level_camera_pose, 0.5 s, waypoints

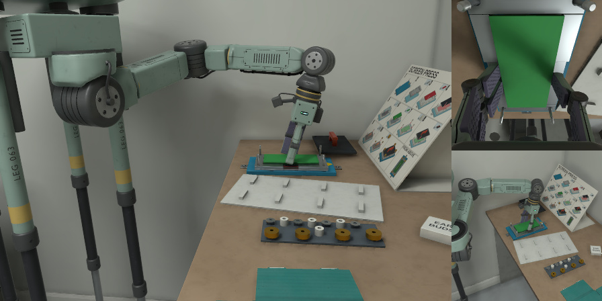R 161 298 931, -26 97 4, -15 0 -99, 66. Base. Camera 339, -1 29 96, 100 4 0
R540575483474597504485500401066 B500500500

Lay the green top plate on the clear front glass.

R540576483474597504485500401060
